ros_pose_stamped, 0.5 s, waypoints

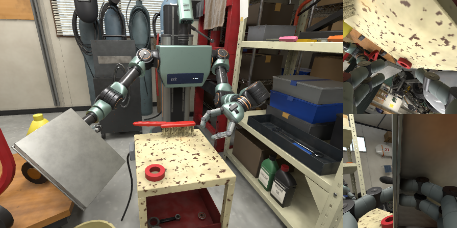R 658 -452 136, 64 66 40, 76 -64 -15, 0, tips 0 -10 130, 12 6 131, -12 4 130. L 637 -49 96, 10 -83 -55, 80 40 -45, 45, tips 0 32 145, 12 -30 147, -12 -30 147. Camera 1232 -324 412, -91 20 -37, 21 98 1
right_pose: {position: {x: 0.6585, y: -0.4524, z: 0.1355}, orientation: {x: -0.519, y: -0.171, z: -0.740, w: 0.391}}
right_gripper: {position: 0.0000}
right_thumb: {thumb_x: 0.0000, thumb_y: -0.0102, thumb_z: 0.1297}
right_index: {index_x: 0.0115, index_y: 0.0060, index_z: 0.1309}
right_middle: {middle_x: -0.0115, middle_y: 0.0041, middle_z: 0.1302}
left_pose: {position: {x: 0.6366, y: -0.0493, z: 0.0963}, orientation: {x: 0.374, y: 0.798, z: -0.400, w: 0.251}}
left_gripper: {position: 0.0447}
left_thumb: {thumb_x: 0.0000, thumb_y: 0.0317, thumb_z: 0.1454}
left_index: {index_x: 0.0115, index_y: -0.0301, index_z: 0.1468}
left_middle: {middle_x: -0.0115, middle_y: -0.0303, middle_z: 0.1468}

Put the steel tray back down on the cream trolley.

right_pose: {position: {x: 0.6641, y: -0.3876, z: 0.1896}, orientation: {x: -0.469, y: -0.382, z: -0.731, w: 0.317}}
right_thumb: {thumb_x: 0.0000, thumb_y: 0.0038, thumb_z: 0.1193}
right_index: {index_x: 0.0115, index_y: -0.0072, index_z: 0.1219}
right_middle: {middle_x: -0.0115, middle_y: -0.0053, middle_z: 0.1247}
left_pose: {position: {x: 0.6394, y: -0.0388, z: 0.1033}, orientation: {x: 0.378, y: 0.800, z: -0.387, w: 0.260}}
left_gripper: {position: 0.0451}
left_thumb: {thumb_x: 0.0000, thumb_y: 0.0319, thumb_z: 0.1454}
left_index: {index_x: 0.0115, index_y: -0.0304, index_z: 0.1468}
left_middle: {middle_x: -0.0115, middle_y: -0.0304, middle_z: 0.1467}
